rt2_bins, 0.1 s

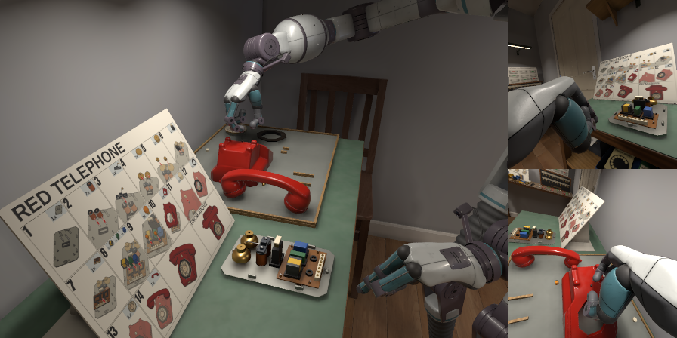R 600 -428 127, -7 24 -97, 93 36 2, 13, tips 24 34 133, 26 81 135, 8 54 93. L 578 148 45, 61 -37 -70, -79 -24 -57, 0, tips 29 -54 100, 26 -59 153, 8 -54 93. Base. Camera 924 523 503, -31 -84 -44, -94 34 1

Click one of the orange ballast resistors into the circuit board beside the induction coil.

0 127 109 127 130 129 103 229 128 128 128 128 130 129 128 128 128 128 128 128 128 128 128 255 128 128 128 128 128 128 128 128 128 128 128 128
